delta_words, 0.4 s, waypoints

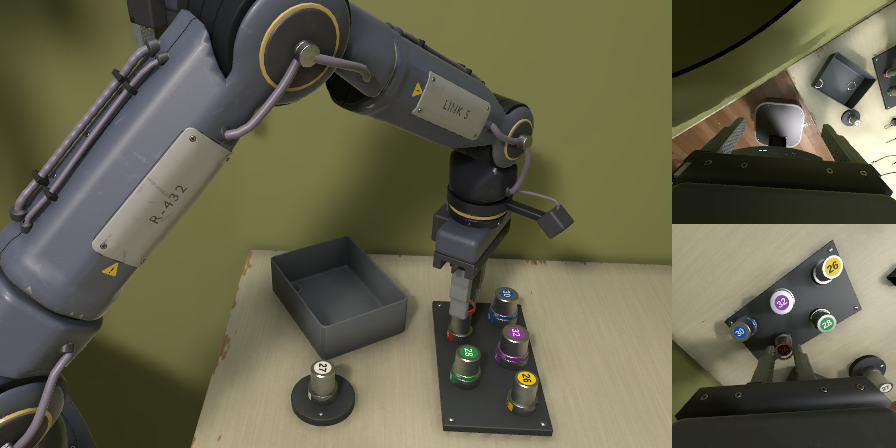R 155 516 631, 0 100 0, -54 0 -84, 26. L -181 300 771, 0 100 0, 78 0 -62, 110. Camera 586, 0 54 84, 100 0 0

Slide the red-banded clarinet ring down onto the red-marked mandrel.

R left 2 down 6 away 2 tipaway 0 close 25 L right 0
